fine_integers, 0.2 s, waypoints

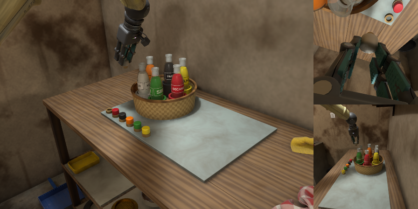R 821 140 250, 1 49 -87, -100 2 0, 28. Camera 141 -732 581, 62 64 -45, 69 -72 -6
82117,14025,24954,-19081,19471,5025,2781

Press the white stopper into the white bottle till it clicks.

84876,11790,26709,-19060,19481,5000,26
